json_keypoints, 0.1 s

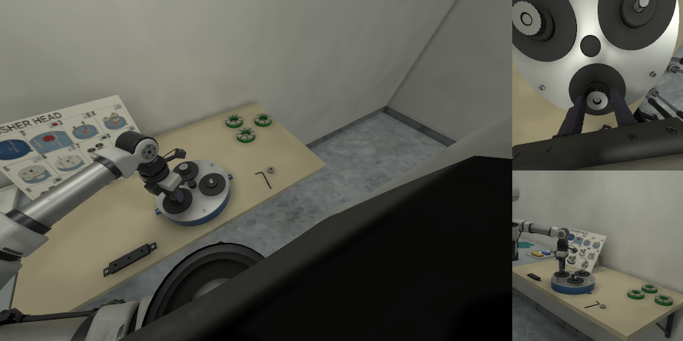R 616 73 99, 0 0 -100, -77 -64 0, 40. Base. Camera 236 -35 602, 54 -29 -79, -47 -88 0
{"arm": {"points": [616.3, 73.1, 218.7, 639.0, 92.6, 98.7, 592.9, 54.2, 98.7]}, "base": [0.0, 0.0, 0.000]}

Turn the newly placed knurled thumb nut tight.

{"arm": {"points": [616.5, 73.2, 218.9, 627.4, 101.1, 98.9, 604.8, 45.6, 98.9]}, "base": [0.1, -0.1, 0.000]}
